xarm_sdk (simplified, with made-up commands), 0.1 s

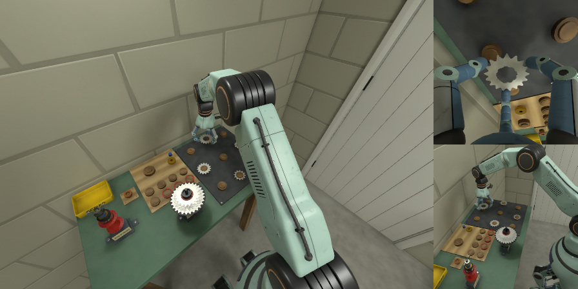R 575 -150 66, 1 0 -100, -67 74 -1, 69, tips 0 -41 147, 37 22 147, -38 22 147. Base. Camera 40 163 645, 57 -40 -71, -58 -82 0
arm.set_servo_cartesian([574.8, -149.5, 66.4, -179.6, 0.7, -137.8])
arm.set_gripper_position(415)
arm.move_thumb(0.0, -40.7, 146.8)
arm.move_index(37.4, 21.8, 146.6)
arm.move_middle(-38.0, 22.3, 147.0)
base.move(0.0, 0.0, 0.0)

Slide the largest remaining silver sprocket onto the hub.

arm.set_servo_cartesian([544.5, -119.4, 94.4, -180.2, 1.0, -138.3])
arm.set_gripper_position(327)
arm.move_thumb(0.0, -36.7, 146.7)
arm.move_index(32.7, 18.7, 145.8)
arm.move_middle(-33.8, 19.7, 146.6)
